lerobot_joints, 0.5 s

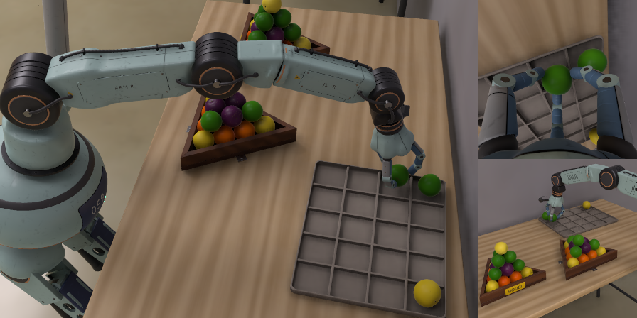R joints -15 67 33 -2 56 60, 728 200 56, 27 7 -96, 69 -71 14, 47, tips 0 -32 146, 27 16 146, -28 16 146. Torso joints 263. Base. Camera 614 -895 1113, -17 69 -70, 97 24 0
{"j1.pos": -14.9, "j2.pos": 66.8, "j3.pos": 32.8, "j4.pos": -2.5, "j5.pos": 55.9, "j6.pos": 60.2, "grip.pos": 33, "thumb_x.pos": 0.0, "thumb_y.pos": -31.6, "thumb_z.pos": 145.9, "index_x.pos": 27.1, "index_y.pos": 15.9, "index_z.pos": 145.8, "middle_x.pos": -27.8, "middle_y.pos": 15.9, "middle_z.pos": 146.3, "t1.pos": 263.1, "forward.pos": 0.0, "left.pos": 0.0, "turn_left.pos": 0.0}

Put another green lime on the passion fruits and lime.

{"j1.pos": -17.2, "j2.pos": 49.0, "j3.pos": 60.5, "j4.pos": -3.1, "j5.pos": 48.5, "j6.pos": 60.9, "grip.pos": 23, "thumb_x.pos": 0.0, "thumb_y.pos": -23.8, "thumb_z.pos": 143.5, "index_x.pos": 17.0, "index_y.pos": 9.9, "index_z.pos": 142.4, "middle_x.pos": -17.3, "middle_y.pos": 9.7, "middle_z.pos": 142.6, "t1.pos": 263.1, "forward.pos": -0.2, "left.pos": 0.0, "turn_left.pos": 0.0}
